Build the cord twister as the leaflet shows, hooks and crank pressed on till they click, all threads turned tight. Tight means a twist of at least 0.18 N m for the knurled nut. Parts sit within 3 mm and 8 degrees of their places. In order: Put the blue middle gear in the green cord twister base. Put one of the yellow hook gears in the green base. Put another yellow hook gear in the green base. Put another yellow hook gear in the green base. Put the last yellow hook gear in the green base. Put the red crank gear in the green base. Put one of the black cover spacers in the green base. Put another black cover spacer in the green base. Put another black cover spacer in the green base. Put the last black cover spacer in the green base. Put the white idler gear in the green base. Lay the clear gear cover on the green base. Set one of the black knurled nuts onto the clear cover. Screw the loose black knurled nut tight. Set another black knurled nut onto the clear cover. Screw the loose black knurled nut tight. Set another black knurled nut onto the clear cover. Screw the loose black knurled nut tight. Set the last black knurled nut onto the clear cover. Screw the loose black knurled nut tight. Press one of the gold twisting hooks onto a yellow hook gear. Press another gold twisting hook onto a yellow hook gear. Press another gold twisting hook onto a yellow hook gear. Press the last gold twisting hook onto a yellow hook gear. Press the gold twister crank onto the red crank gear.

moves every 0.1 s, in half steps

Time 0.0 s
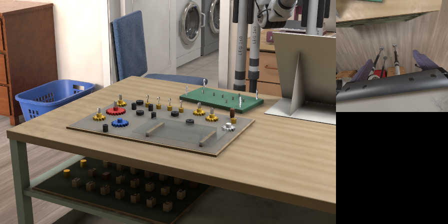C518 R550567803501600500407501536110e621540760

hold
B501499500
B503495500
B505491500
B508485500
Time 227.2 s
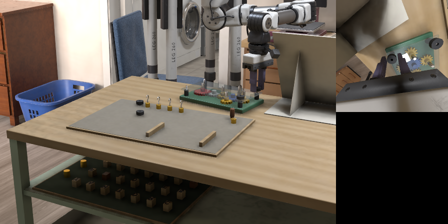C518 R577632713501600500427501431031e629576786

R501500498500390500500e497482501
R500498500499388502500
R500498500500388500500e497480501
R500500500500396500469
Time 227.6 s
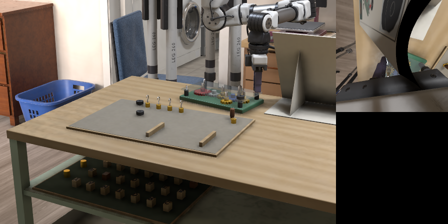C518 R577632713501600500505500400031e629573786

R500500500500428500500
R500500500500466500500
R500500500500504500500
R500500500500532500500e500500500
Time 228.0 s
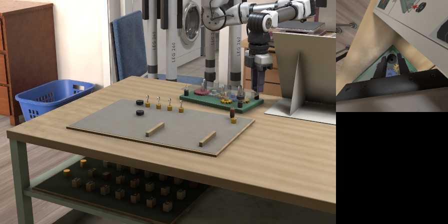C518 R577632713501600501534500406024e629571786

R500500500500564500500
R500502500500586500500
R500502500500598500500e504516502
R500502500500600500500
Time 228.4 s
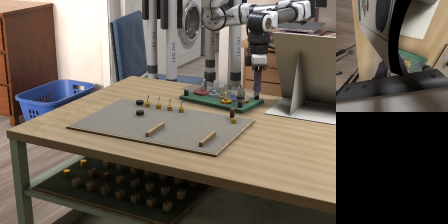C518 R577632713501600500483501402023e629574786

R500502500500600500500e502510501
R500502500500600500500
R500502500500600500500
R500502500500594500510e501514498
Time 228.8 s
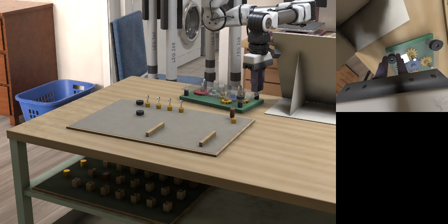C518 R577632713501600500430501429023e630576786

R500502500500566500508
R500502500500534500500
R500502500500512500500
hold
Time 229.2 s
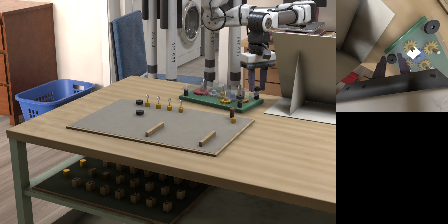C518 R577632713501600499407500462031e630578786

hold
hold
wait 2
R500500500500458500500
R500500500500414500500e499486502
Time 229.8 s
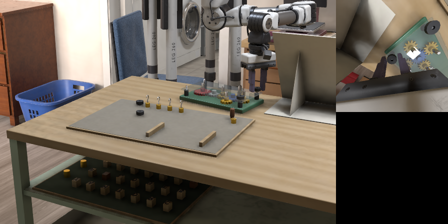C518 R577632713501600499411500455031e630578786

R500500500500390500500
R500498500500390500500e496482498
R500500500500390500500
R500500500500388500500e497480501
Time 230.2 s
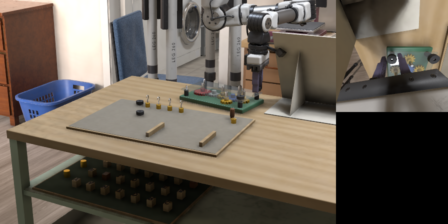C518 R577632713502600500466501406031e629574786

R500500500499388502500
R500498500499396502469e496480500
R500500500500428500500
R500500500500466500500
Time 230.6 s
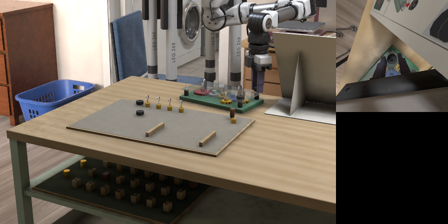C518 R577632713501600501533500406031e629571786

R500500500500504500500
R500500500500532500500
R500500500500562500500
R500500500500586500500e501510498
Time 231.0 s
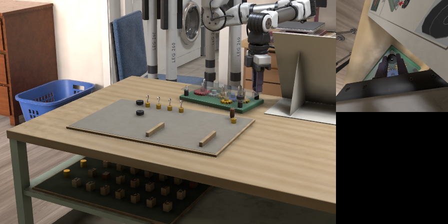C518 R577632713501600500516500401023e629572786

R500500500500598500500
R500500500500600500500
R500500500500600500500e501512498
R500500500500600500500
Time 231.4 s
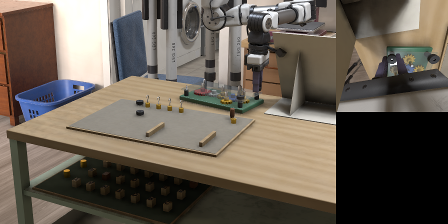C518 R577632713501600500450500413023e629575786

R500502500500600500500
R500502500500594500510e501514498
R500502500500568500508
R500502500500534500500
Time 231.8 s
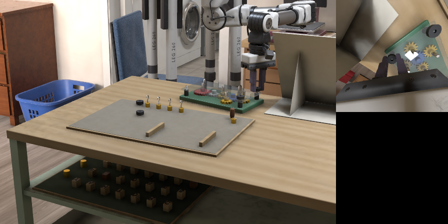C518 R577632713500600500410500457023e630577786

R500502500500512500500
hold
hold
hold
hold
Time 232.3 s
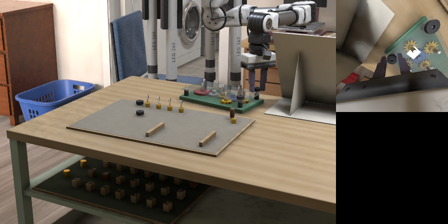C518 R577632713500600500407500462031e630578786

R500498500500456500500
R500498500500414500500e499486502
R500500500500390500500
R500500500500390500500e497480501
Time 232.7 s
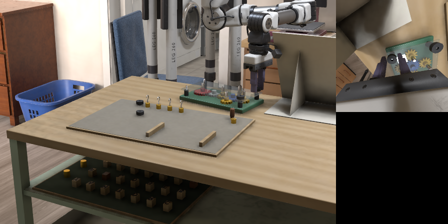C518 R577632713501600500434500425031e630576786

R500500500500388500500
R501500498500388500500
R500500500500388500500e496484498
R500500500500396500469
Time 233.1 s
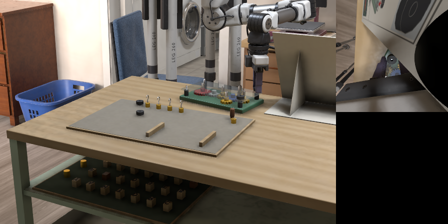C518 R577632713501600501514500401031e629573786

R500498500500428500500
R500500500500466500500
R500500500500504500500
R500500500500532500500e501498503
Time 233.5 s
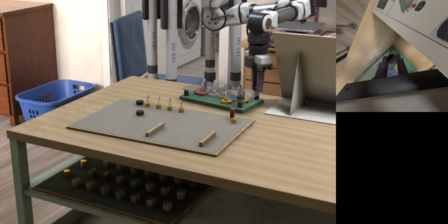C518 R577632713501600501532500405023e629572786

R500500500500564500500
R500500500500586500500
R500500500500598500500e504514502
R500500500500600500500
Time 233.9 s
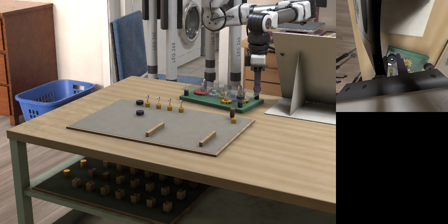C518 R577632713501600500474501403023e629574786

R500500500500600500500
R500500500500600500500e504514502
R500502500500600500500
R500502500500594500510e502508501
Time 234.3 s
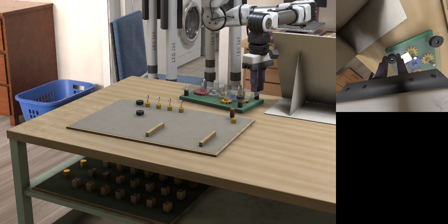C518 R577632713501600500419500442023e630577786

R500502500500566500508
R500502500500534500500
R500502500500512500500
hold
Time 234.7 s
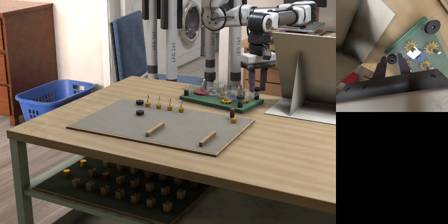C518 R577632713501600499407501462031e630578786

hold
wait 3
R500498500500458500500
R500498500500414500500e498490499
R500500500500390500500
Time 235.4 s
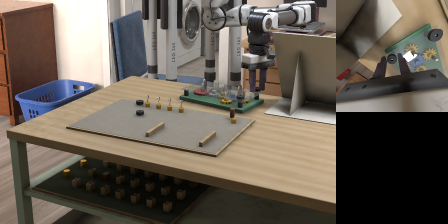C518 R577632713501600500421501439031e630577786

R500500500500390500500e497480501
R500500500500390500500
R500500500500388500500e497480501
R500500500499388502500
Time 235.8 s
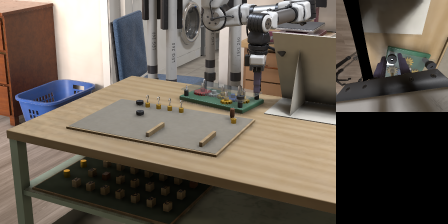C518 R577632713502600500485501401031e629574786

R500500500499396502469e497484501
R500500500500428500500
R501500498500466500500
R500498500500504500500
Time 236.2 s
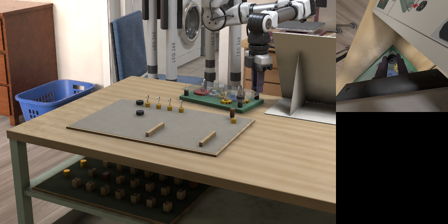C518 R577632713501600501535500406024e629571786

R500498500500532500500
R500500500500564500500
R500500500500586500500e501510498
R500500500500598500500
